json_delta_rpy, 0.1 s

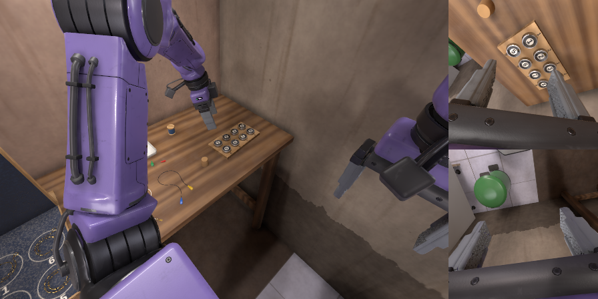R 358 26 1124, 0 0 -100, 0 100 0, 94. L 457 510 962, 20 -18 -96, 67 74 0, 70. Camera 105 60 1387, 47 52 -71, 74 -67 0

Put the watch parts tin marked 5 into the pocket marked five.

{"done": true}
